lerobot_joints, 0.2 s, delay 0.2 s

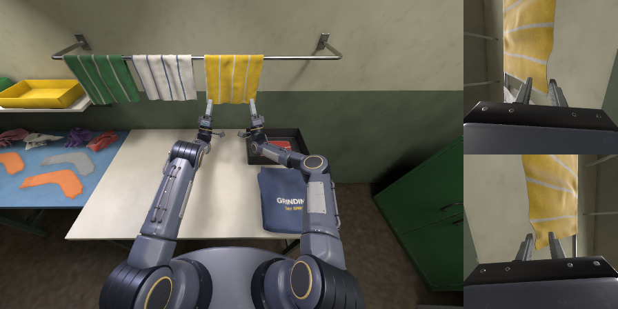R joints 16 86 42 52 -63 -71 -117, 775 -98 1167, 65 21 73, -74 0 67, 29. L joints -13 83 -30 52 1 -89 -89, 774 103 1164, 65 -20 73, 75 0 -67, 32. Torso joints 591. Base. Head 0 49. Camera 53 -1 1602, 66 0 -75, 0 -100 0
{"right_j1.pos": 16.3, "right_j2.pos": 86.2, "right_j3.pos": 42.2, "right_j4.pos": 51.9, "right_j5.pos": -62.8, "right_j6.pos": -71.3, "right_j7.pos": -116.9, "right_grip.pos": 26, "left_j1.pos": -12.9, "left_j2.pos": 83.3, "left_j3.pos": -30.2, "left_j4.pos": 51.9, "left_j5.pos": 1.3, "left_j6.pos": -88.8, "left_j7.pos": -89.4, "left_grip.pos": 29, "t1.pos": 591.1, "forward.pos": 0.0, "left.pos": 0.0, "turn_left.pos": 0.0, "pan.pos": -0.1, "tilt.pos": 48.8}

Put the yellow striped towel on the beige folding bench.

{"right_j1.pos": 16.3, "right_j2.pos": 86.1, "right_j3.pos": 42.2, "right_j4.pos": 52.0, "right_j5.pos": -62.7, "right_j6.pos": -71.3, "right_j7.pos": -116.9, "right_grip.pos": 19, "left_j1.pos": -12.9, "left_j2.pos": 83.3, "left_j3.pos": -30.2, "left_j4.pos": 51.9, "left_j5.pos": 1.3, "left_j6.pos": -88.7, "left_j7.pos": -89.4, "left_grip.pos": 26, "t1.pos": 591.1, "forward.pos": 0.0, "left.pos": -0.1, "turn_left.pos": 0.0, "pan.pos": 0.1, "tilt.pos": 48.7}
